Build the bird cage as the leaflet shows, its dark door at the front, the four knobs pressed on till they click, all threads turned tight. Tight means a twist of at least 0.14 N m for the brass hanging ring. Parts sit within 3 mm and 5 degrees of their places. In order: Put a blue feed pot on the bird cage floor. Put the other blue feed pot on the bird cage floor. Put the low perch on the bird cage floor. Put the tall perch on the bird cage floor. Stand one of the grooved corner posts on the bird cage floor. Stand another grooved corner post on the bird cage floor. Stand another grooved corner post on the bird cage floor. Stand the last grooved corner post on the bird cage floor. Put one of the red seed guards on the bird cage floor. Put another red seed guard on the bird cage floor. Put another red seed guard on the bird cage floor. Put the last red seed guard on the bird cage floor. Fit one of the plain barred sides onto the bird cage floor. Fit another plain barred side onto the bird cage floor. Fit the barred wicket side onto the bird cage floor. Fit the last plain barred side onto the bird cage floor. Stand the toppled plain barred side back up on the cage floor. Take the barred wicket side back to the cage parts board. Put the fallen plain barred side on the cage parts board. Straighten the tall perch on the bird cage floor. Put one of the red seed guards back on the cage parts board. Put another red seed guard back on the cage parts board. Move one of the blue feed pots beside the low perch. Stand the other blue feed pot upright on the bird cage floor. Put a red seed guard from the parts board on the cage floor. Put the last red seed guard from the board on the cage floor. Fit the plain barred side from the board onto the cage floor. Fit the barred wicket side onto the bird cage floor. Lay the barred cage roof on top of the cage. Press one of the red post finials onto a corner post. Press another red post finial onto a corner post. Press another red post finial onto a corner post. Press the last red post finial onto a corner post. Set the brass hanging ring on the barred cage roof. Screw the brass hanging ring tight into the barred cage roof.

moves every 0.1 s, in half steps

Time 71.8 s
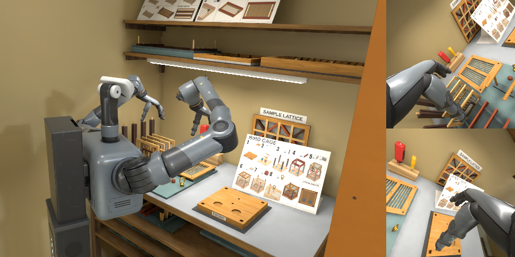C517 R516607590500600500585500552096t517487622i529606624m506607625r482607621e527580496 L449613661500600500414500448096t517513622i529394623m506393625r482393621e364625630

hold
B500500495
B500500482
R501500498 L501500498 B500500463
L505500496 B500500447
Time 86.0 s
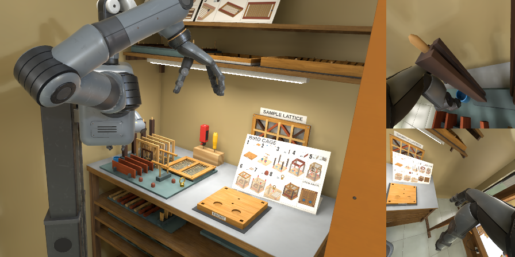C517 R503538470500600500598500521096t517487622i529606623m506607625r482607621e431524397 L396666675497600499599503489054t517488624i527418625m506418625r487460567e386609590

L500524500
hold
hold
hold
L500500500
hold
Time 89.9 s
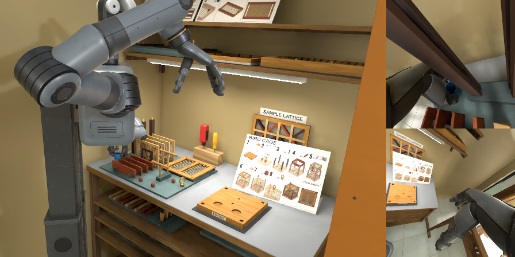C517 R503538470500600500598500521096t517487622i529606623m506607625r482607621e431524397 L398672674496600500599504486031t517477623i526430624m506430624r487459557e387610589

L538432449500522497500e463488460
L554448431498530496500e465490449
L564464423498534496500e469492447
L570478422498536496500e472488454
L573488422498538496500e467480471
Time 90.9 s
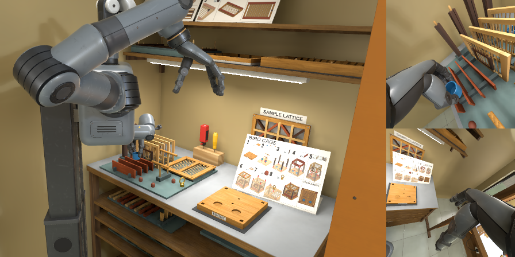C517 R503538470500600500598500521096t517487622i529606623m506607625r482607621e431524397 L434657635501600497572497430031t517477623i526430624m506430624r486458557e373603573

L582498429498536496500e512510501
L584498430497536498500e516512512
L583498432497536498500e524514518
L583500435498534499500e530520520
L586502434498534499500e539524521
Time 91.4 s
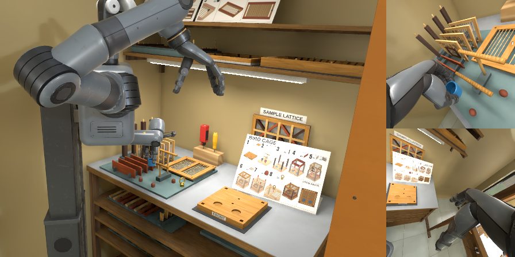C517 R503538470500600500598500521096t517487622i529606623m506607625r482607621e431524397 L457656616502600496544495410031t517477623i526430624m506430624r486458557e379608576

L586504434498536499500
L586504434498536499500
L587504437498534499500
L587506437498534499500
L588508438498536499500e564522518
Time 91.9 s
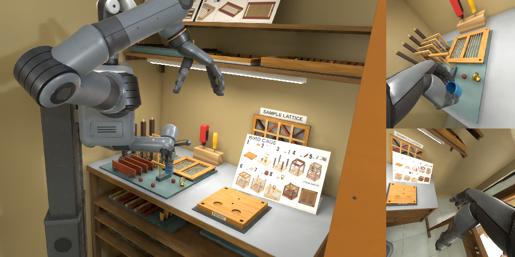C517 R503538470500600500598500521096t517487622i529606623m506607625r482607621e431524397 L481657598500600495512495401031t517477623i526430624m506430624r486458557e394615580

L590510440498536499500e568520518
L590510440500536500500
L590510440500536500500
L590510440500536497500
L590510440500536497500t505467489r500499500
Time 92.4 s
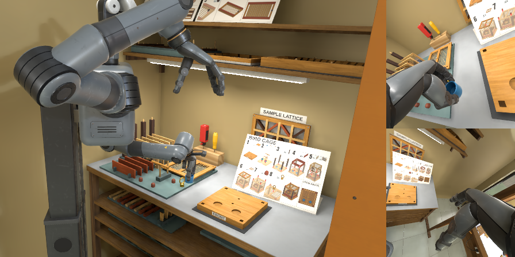C517 R503538470500600500598500521096t517487622i529606623m506607625r482607621e431524397 L505660581498600496477496403031t517477623i526430624m506430624r486458557e414620583

L589510441501536498500
R500500500 L590510442501536498500e577498507
L590510442500534497500e579492514
L591510445501534496500e578490506
L590510442501536496500e582484506
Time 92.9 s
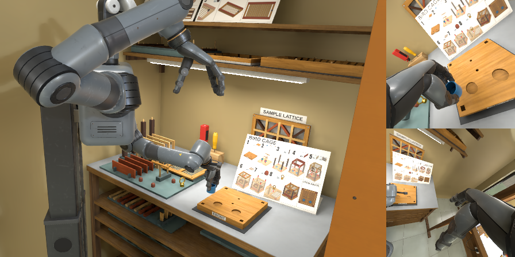C517 R503538470500600500598500521096t517487622i529606623m506607625r482607621e431524397 L530663565499600499446498416031t517477623i526430624m506430624r486457557e436619583

L591512441501534496500e586478509
L589514444501532496500e587470507
L581522448500530497500e579468501
L568530458500526497500e560474490
L541532475500516497500
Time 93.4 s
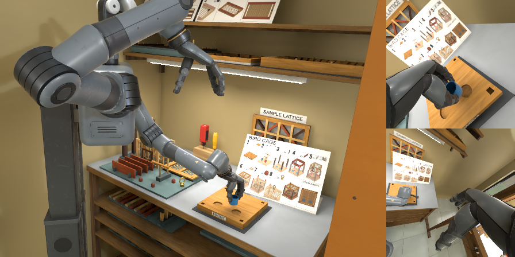C517 R503538469500600500598500521096t517487622i529606623m506607625r482607621e431524397 L553669550501600502424501435031t517477623i526430624m506430624r486457557e458611583

L516530489498508499500
L502520497
hold
hold
hold
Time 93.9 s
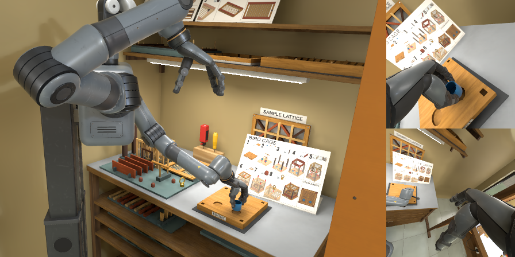C517 R503538470500600500598500521096t517487622i529606623m506607625r482607621e431524397 L555673548501600501422502438031t517477623i526430624m506430624r486457557e460611581

hold
L498510499
L497518498
L497518498
L500516500
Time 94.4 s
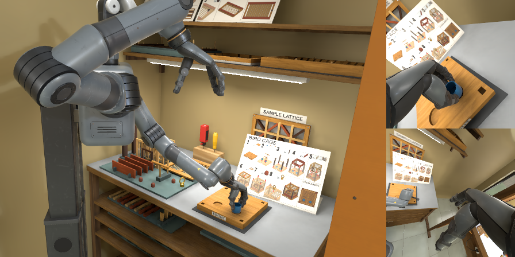C517 R503538470500600500598500521096t517487622i529606623m506607625r482607621e431524397 L555676548501600501422501438031t517477623i526430624m506430624r486457557e460611580

L500510500
hold
hold
hold
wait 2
L500502500
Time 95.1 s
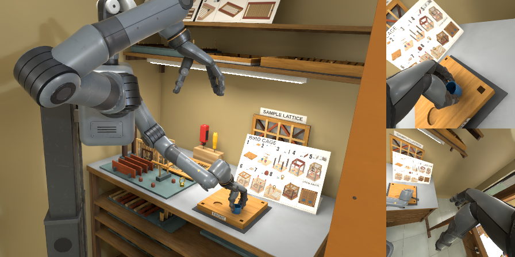C517 R503538470500600500598500521096t517487622i529606623m506607625r482607621e431524397 L555677548501600501422501438031t517477623i526430624m506430624r486457557e460611580

L502502501
L502502501
L499500502
L497500500
L498500499
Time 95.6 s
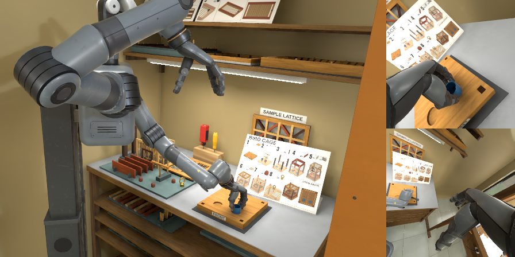C517 R503538470500600500598500521096t517487622i529606623m506607625r482607621e431524397 L555677548501600501422501438031t517477623i526430624m506430624r486457557e460611580

L500500497
L501500498
hold
L502500501
L500502503
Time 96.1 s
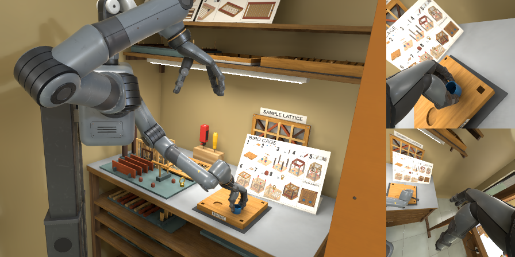C517 R503538469500600500598500521096t517487622i529606623m506607625r482607621e431524397 L555678548501600501422501438031t517477623i526430624m506430624r486457557e460611580

L499504502
L497506500
L498506499
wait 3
Lt502483496i499509498m500508497
Lt500499500i500501500m500501500
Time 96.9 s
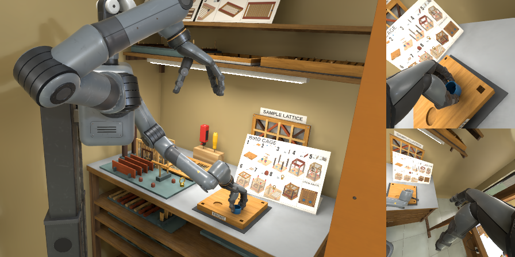C517 R503538470500600500598500521096t517487622i529606623m506607625r482607621e431524397 L555678548502600501422502438031t517478623i526430624m506430624r486457557e460611580

Lt500501500i500499500m500499500
Lt500501500i500498500m500498500
Lt500501500i500498500m500498500
Lt500502500i500497500m500497500
Lt500508500i501492500m500492500r500502504
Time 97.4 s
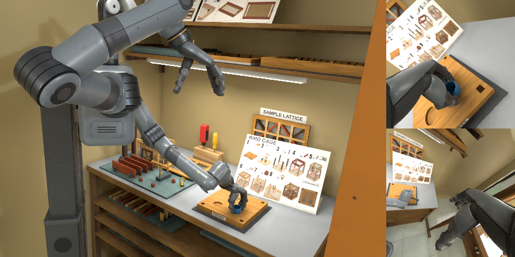C517 R503538469500600500598500521096t517487622i529606623m506607625r482607621e431524397 L555679548501600501422501438037t517481624i526427625m506427624r486457557e460611579

Lt500509500i501490500m500491500r500502506
Lt500507500i501493500r500502507
Lt500503500r500501505
Lr500501504
hold
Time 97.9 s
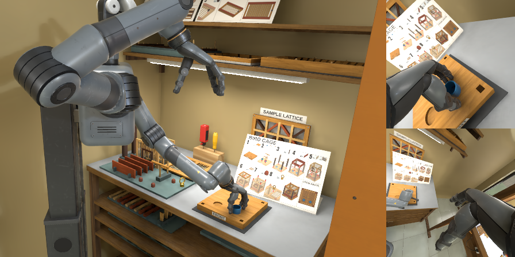C517 R503538469500600500598500521096t517487622i529606623m506607625r482607621e431524397 L555679548501600501422501438055t517489624i527418625m506418625r487460565e460611579

L500488500t500499500
L500468500
L495456514
L485458536e482502541
L473470563503498500500e468504556
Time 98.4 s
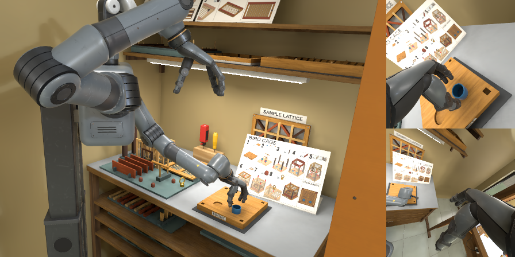C517 R503538469500600500598500521096t517487622i529606623m506607625r482607621e431524397 L554671551501600501422502438054t517489624i527418625m506418625r487460566e457612585

L464488585e455504561
L460500597502498501500e446502562
L458506601502498501500e445498561
L459508599504498501500e447492558
L459510599504496501500e447488555
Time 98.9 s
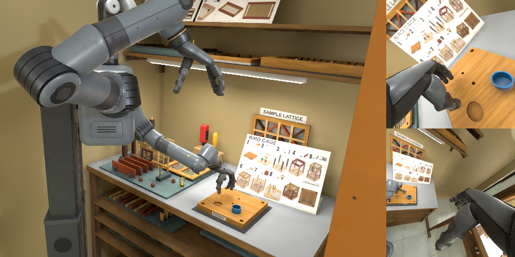C517 R503538470500600500598500521096t517487622i529606623m506607625r482607621e431524397 L543670577501600503423503436054t517489624i527418625m506418625r487460566e443611601

L459510599502496501500e449486552
L460508600502496501500e450482547
L460506600503496502500e452478544
L460504600503494502500e456476542
L460502600502492501500e459476539
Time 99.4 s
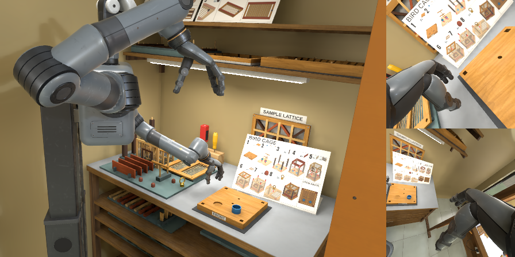C517 R503538470500600500598500521096t517487622i529606623m506607625r482607621e431524397 L532672605499600506426503433054t517489624i527418625m506418625r487460566e429606615

L462500601502492501500e460474537
L460500600500492503500e463472533
L462500599500490503500e469472529
L463498600502488504500e473472527
L462496601502488504500e477472525
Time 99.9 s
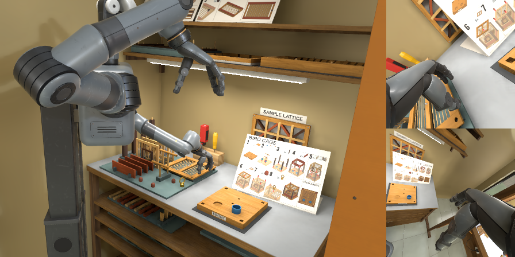C517 R503538470500600500598500521096t517487622i529606623m506607625r482607621e431524397 L521672633496600506432502427054t517489624i527418625m506418625r487460566e420598624

L462496601500486503500e478472523
L462494601500484503500e483474520
L460494600502482504500e487476518
L462494599500482503500e491476516
L459492599499480504500
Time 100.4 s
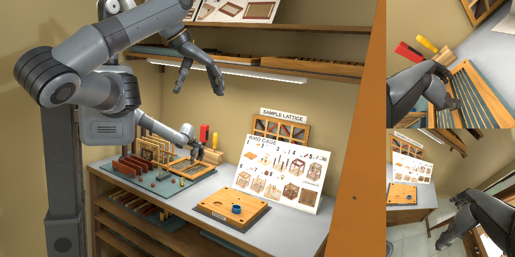C517 R503538470500600500598500521096t517487622i529606623m506607625r482607621e431524397 L510671661492600505444500417054t517489624i527418625m506418625r487460566e415591629

L456490599499476504500
L453492597499474504500
L450490595498474506500
L446488589498472506500e505480514
L440486587496470505500
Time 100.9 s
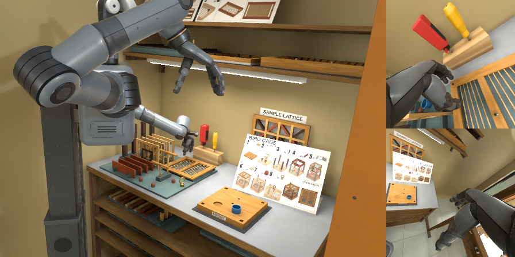C517 R503538470500600500598500521096t517487622i529606623m506607625r482607621e431524397 L496668687487599501466496406054t517489624i527418625m506418625r487460566e415586632

L431486583495468506500
L424486576495466506500
L420486568495466504500
L413486563495466504500
L411494553494466505500
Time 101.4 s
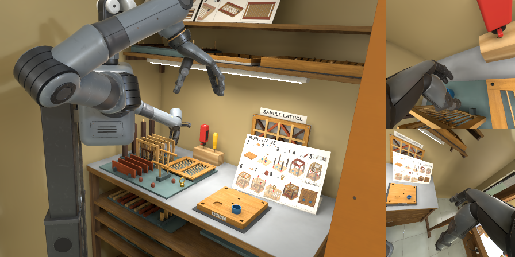C517 R503538470500600500598500521096t517487622i529606623m506607625r482607621e431524397 L475665707484598490498490401054t517489624i527418625m506418625r487460566e414583634

L415506544492470504500
L437518531495478504500
L471528516499488502500
L493526502
L501512498
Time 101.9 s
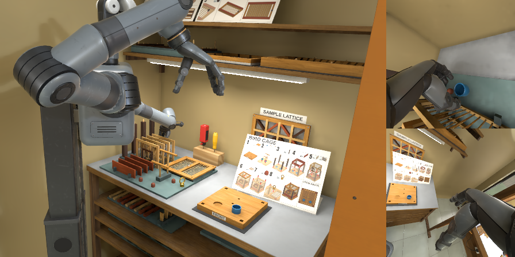C517 R503538470500600500598500521096t517487622i529606623m506607625r482607621e431524397 L461669714485597483515486402054t517489624i527418625m506418625r487460566e417584634

L500502500
hold
hold
hold
hold
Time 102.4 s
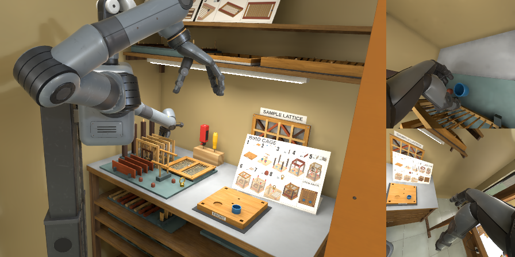C517 R503538470500600500598500521096t517487622i529606623m506607625r482607621e431524397 L461670714485597484515486402054t517489624i527418625m506418625r487460566e417584634

hold
L502514501
L503528502
L504536501
L502538501
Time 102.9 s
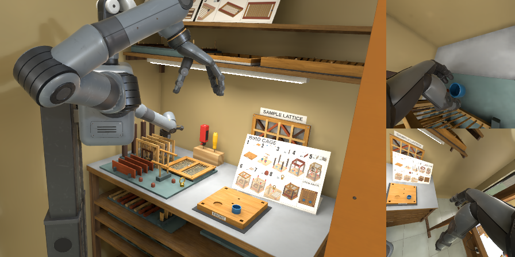C517 R503538470500600500598500521096t517487622i529606623m506607625r482607621e431524397 L462676714484597483515486402054t517489624i527418625m506418625r487460566e422587632

L500534500
L498524499
L500512500500502500500
hold
hold
hold
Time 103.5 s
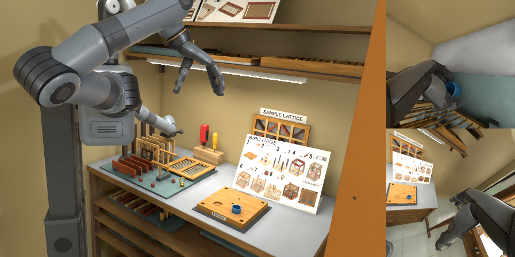C517 R503538470500600500598500521096t517487622i529606623m506607625r482607621e431524397 L462680714484597483514486402054t517489624i527418625m506418625r487460566e427590630

hold
hold
L497500500
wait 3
Lt500495500i500505500m500505500
hold
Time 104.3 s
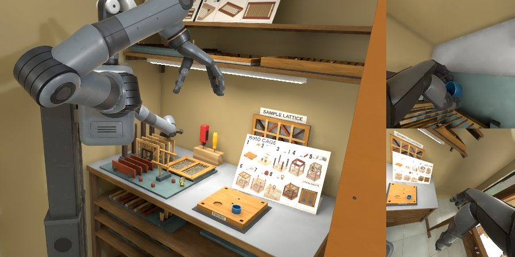C517 R503538470500600500598500521096t517487622i529606623m506607625r482607621e431524397 L462680715484597484514486402049t517486624i527420625m506421625r487460566e426590630

Li500505500m500505500
Lt500496500i500505500m500505500
Lt500496500i500505500m500505500
Lt500496500i500505500m500505500
Lt500496500i500505500m500505500
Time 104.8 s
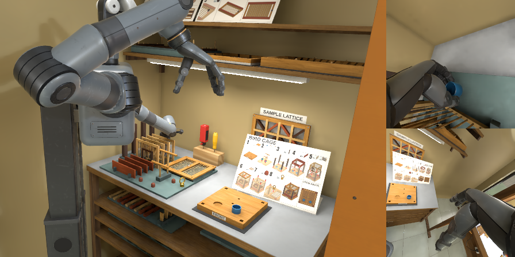C517 R503538470500600500598500521096t517487622i529606623m506607625r482607621e431524397 L462680715484597484514486402037t517481624i526428625m506428625r487460566e426590630

Lt500496500i500505500m500505500
Lt500499500i500501500m500501500
Lt501487497i500505499m500505498r500500499
Lt502474493i499511497m500511496r500500497
Lt503466489i499516496m500515494
Li499516495m500516494r500500497
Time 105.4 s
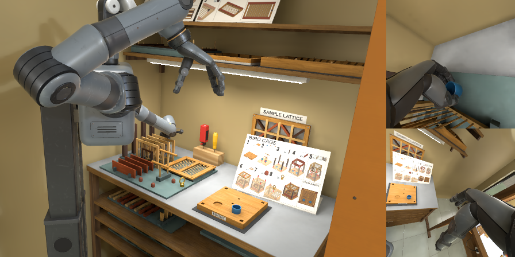C517 R503538470500600500598500521096t517487622i529606623m506607625r482607621e431524397 L462680715484597484514486402031t517478623i526430625m506429625r487460564e426590630

Lt503467489i499518495m500518493r500500497
hold
Lr500500497
hold
L500488500r500499497
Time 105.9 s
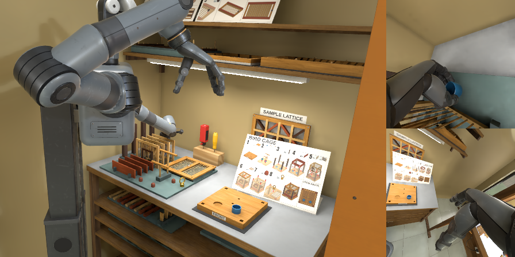C517 R503538470500600500598500521096t517487622i529606623m506607625r482607621e431524397 L462680715484597484514486402031t516478623i526430624m506430624r487460560e426590630

L503468500
L520456487500502500500e465476517
L545454469499508502500t505467488r500499499
L567462453497512500500
L580476442497514500500
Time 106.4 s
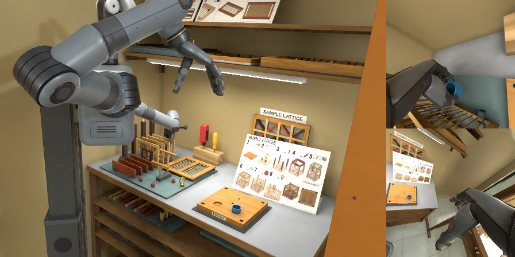C517 R503538470500600500598500521096t517487622i529606623m506607625r482607621e431524397 L470670709483597484509485401031t517477623i526430625m506430625r487458557e419585633

L584486433497514500500t504468489r500499499
L581490428497514500500
L572492424498516499500
L566494417498516499500
L560494413497514500500e505506496
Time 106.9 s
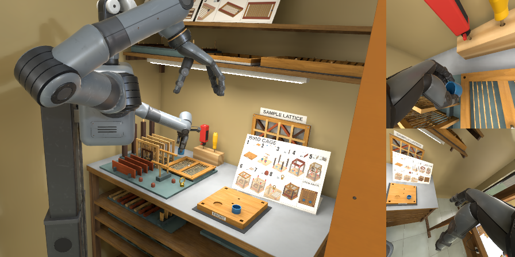C517 R503538470500600500598500521096t517487622i529606623m506607625r482607621e431524397 L492668688481597486495484401031t517477623i526430625m506430625r486457556e421588632

L555492409498514499500
L552494407498514499500
L547498403497514500500
L543496402497514500500
L540498400500514500500
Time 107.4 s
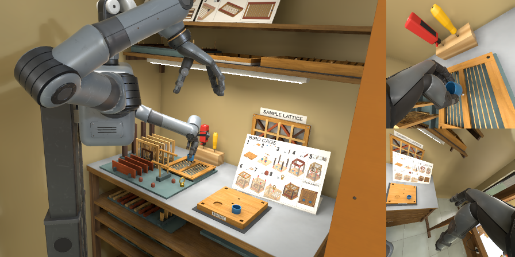C517 R503538470500600500598500521096t517487622i529606623m506607625r482607621e431524397 L506666662480597487482483403031t517477623i526430625m506430625r486457556e423592629

L537498400500514500500e515516486
L537498400498514499500e520514487
L535498399500514500500
L534500398500514500500
L534500398500514500500
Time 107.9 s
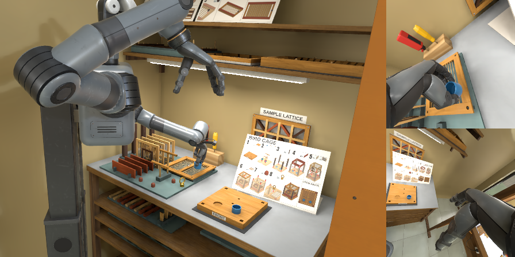C517 R503538470500600500598500521096t517487622i529606623m506607625r482607621e431524397 L516666634479597491469484406031t517477623i526430625m506430625r486457556e428597625

L531500398500514500500
L532498397500514500500e533520475
L529498397500514500500e537518473
L529498397500514500500e538518469
L529498397498514499500e540520463
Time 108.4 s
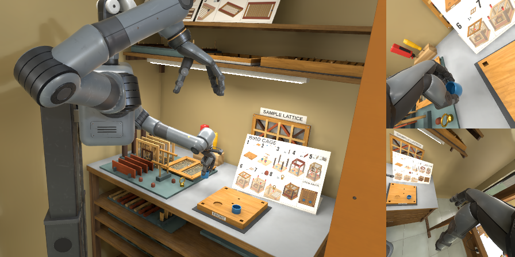C517 R503538470500600500598500521096t517487622i529606623m506607625r482607621e431524397 L524665606478597494456485411031t517477623i526430625m506430625r486457556e438603617

L529500397500512497500e543518459
L529500397501512498500
L529500397501514498500
L529502397501514498500
L527510403501512498500
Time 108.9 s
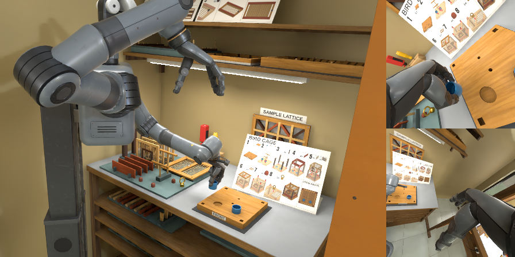C517 R503538470500600500598500521096t517487622i529606623m506607625r482607621e431524397 L532665577479598498445487417031t517477623i526430625m506430625r486457556e450608604

L524522411500510500500e541506451
L517530438500508500500
L508534469
L502526491
L500512500
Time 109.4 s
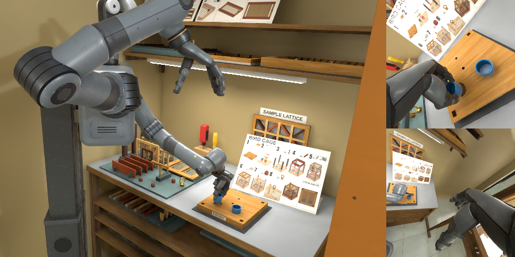C517 R503538469500600500598500521096t517487622i529606623m506607625r482607621e431524397 L536672563479598500440487421031t517477623i526430625m506430625r486457556e457609594

hold
hold
hold
hold
hold
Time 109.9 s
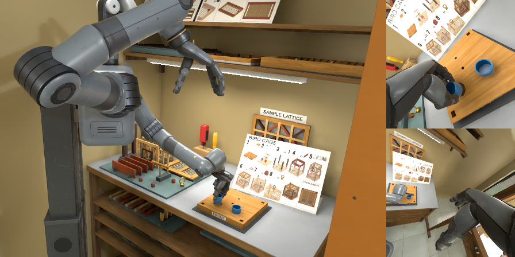C517 R503538469500600500598500521096t517487622i529606623m506607625r482607621e431524397 L536673563479598500440487421031t517477623i526430625m506430625r486457556e457609594

L502510501
L503518500
L501518498
L500514500
L500510500
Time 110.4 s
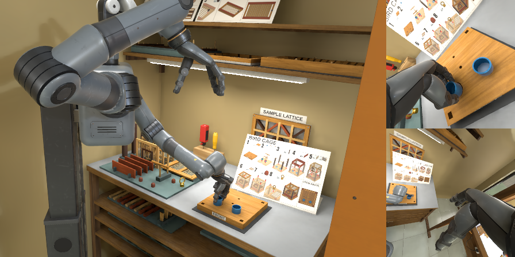C517 R503538470500600500598500521096t517487622i529606623m506607625r482607621e431524397 L536677563479598500440487421031t517477623i526430625m506430625r486457556e457609593

L500502500
hold
hold
L500502500
hold
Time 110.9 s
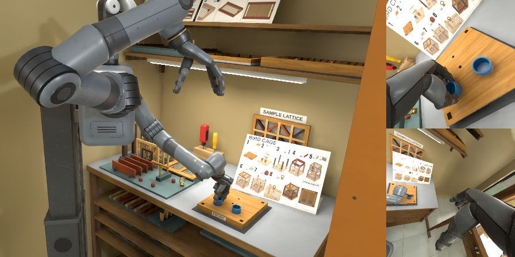C517 R503538470500600500598500521096t517487622i529606623m506607625r482607621e431524397 L537677563479598500440487421031t517477623i526430625m506430625r486457556e457609593

L500502500
L500502503
L499502502
L497502500
L496502499
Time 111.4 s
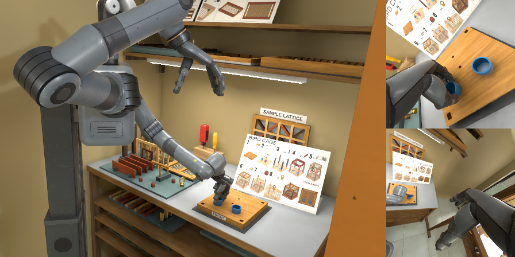C517 R503538469500600500598500521096t517487622i529606623m506607625r482607621e431524397 L537677563479598500440487421031t517477623i526430625m506430624r486457556e457609593

L497502498
L500502497
L501502498
L500502500
L499502502
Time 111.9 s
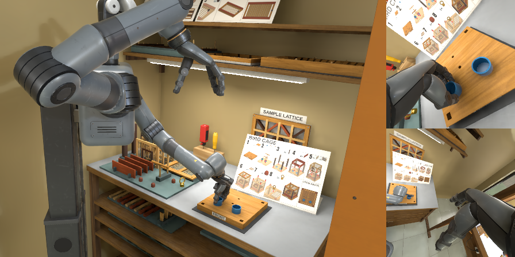C517 R503538469500600500598500521096t517487622i529606623m506607625r482607621e431524397 L537677563479598500440487421031t517477623i526430625m506430624r486457556e457609593

L499506502
L497510500
L497508500
hold
hold
L496506502498500499500
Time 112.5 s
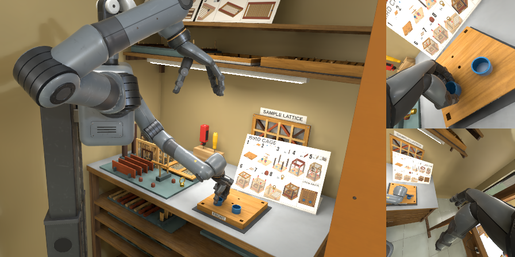C517 R503538469500600500598500521096t517487622i529606623m506607625r482607621e431524397 L537678563479598500440487421031t517477623i526430625m506430624r486457556e457609592

L496502502498500496500
L496500502496500495500
L496500502496500495500
L496498502496500495500
L499498502496500495500
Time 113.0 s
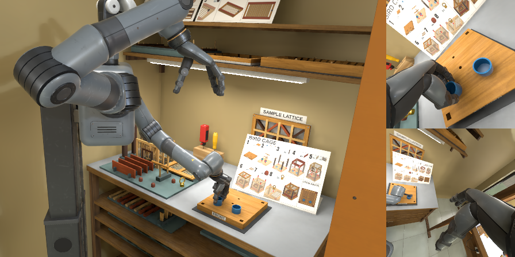C517 R503538469500600500598500521096t517487622i529606623m506607625r482607621e431524397 L536677563484599497440488421031t517477623i526430625m506430624r486457556e455610595

L499498502496500495500
L499496502496500495500
hold
hold
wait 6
L501500498
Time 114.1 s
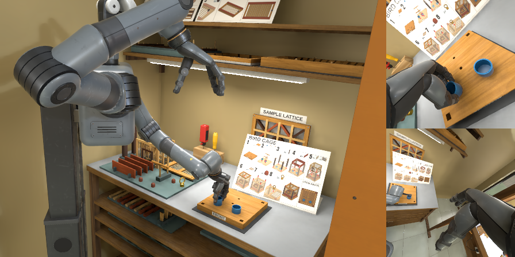C517 R503538470500600500598500521096t517487622i529606623m506607625r482607621e431524397 L536677563486599495439488422031t517477623i526430625m506430624r486457556e453610596

hold
hold
hold
L500502500
L502506501
L500504503
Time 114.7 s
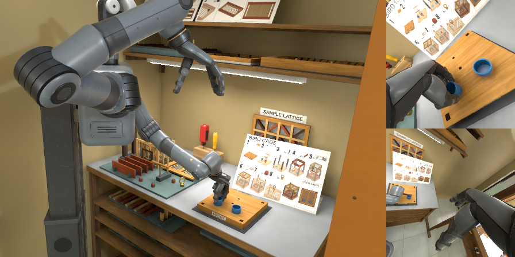C517 R503538470500600500598500521096t517487622i529606623m506607625r482607621e431524397 L537677563486599495439488422031t517477623i526430625m506430624r486457556e453610596

L499502502
hold
L497502498
L500500497
L502500497
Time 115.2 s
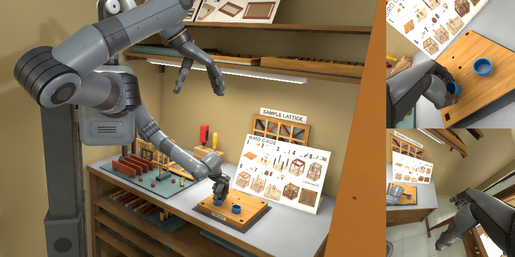C517 R503538470500600500598500521096t517487622i529606623m506607625r482607621e431524397 L536678563486599495439488422031t517477623i526430625m506430624r486457556e453610595

L503500500
L503500502
L500500503
L499502502
L499504502
